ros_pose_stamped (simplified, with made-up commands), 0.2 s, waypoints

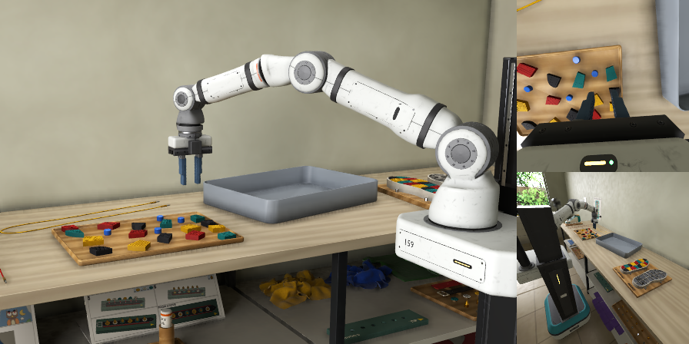R 441 -627 130, 0 0 -100, -100 1 0, 30. Base. Camera 1128 1010 492, -47 -86 -19, -88 48 1
pose: {position: {x: 0.4408, y: -0.6275, z: 0.1297}, orientation: {x: 0.703, y: -0.711, z: 0.000, w: 0.000}}
gripper: {position: 0.0304}
base: {forward: 0.0000, left: 0.0000, turn_left: 0.000}

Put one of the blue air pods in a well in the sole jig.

pose: {position: {x: 0.4635, y: -0.6342, z: 0.1134}, orientation: {x: 0.701, y: -0.713, z: 0.002, w: 0.000}}
